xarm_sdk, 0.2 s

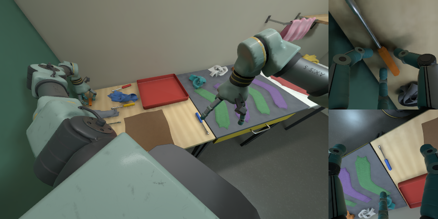R 450 55 231, 0 0 -100, 0 100 0, 142, tips 0 -82 147, 71 41 147, -71 41 147. L 163 831 18, -8 4 -100, 90 -42 -9, 46, tips 0 31 147, 27 -15 146, -27 -15 147. Base. Camera 84 53 587, 49 41 -77, 64 -77 0
right.set_servo_cartesian([449.6, 55.3, 231.3, -179.9, -0.1, 180.0])
right.set_gripper_position(850)
right.move_thumb(0.0, -81.8, 146.7)
right.move_index(70.7, 40.8, 146.7)
right.move_middle(-70.7, 40.8, 146.7)
left.set_servo_cartesian([162.9, 831.3, 18.5, -175.0, -0.1, 65.1])
left.set_gripper_position(275)
left.move_thumb(0.0, 31.2, 146.6)
left.move_index(27.0, -15.4, 146.4)
left.move_middle(-26.7, -15.1, 146.7)
base.move(0.0, 0.0, 0.0)

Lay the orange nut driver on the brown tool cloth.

right.set_servo_cartesian([449.5, 55.2, 231.3, -179.9, -0.1, 180.0])
left.set_servo_cartesian([161.4, 828.4, 17.0, -175.0, -0.1, 65.1])
left.set_gripper_position(216)
left.move_thumb(0.0, 23.2, 146.6)
left.move_index(20.5, -11.4, 146.4)
left.move_middle(-19.2, -11.1, 146.7)
base.move(0.1, -0.1, 0.0)
